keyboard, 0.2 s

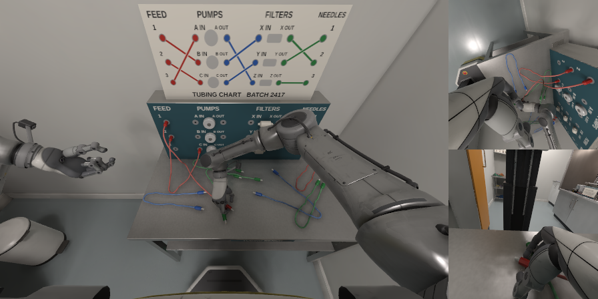R 29 677 290, 40 90 -18, -39 -1 -92, 17, tips 16 28 122, 17 74 123, 7 47 80, -11 43 71. L -356 348 311, 95 0 30, 0 -100 0, 17, tips 16 -28 122, 17 -74 123, 7 -47 80, -11 -44 71. Base. Head 0 46. Camera 687, 0 72 69, 100 0 0

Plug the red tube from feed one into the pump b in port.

R> d2 f4 w2 x1 index 0 -1 1
